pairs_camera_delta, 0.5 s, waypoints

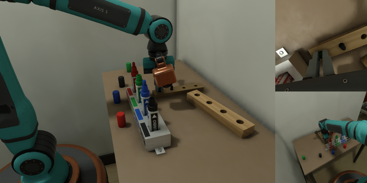R 85 -15 759, 9 87 49, 100 -7 -6, 9. Camera 402, -9 -87 -49

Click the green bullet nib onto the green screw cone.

position x=-37 y=-79 z=-88 rotation rx=+0.1 ry=+0.1 rz=-0.1 grip=-9
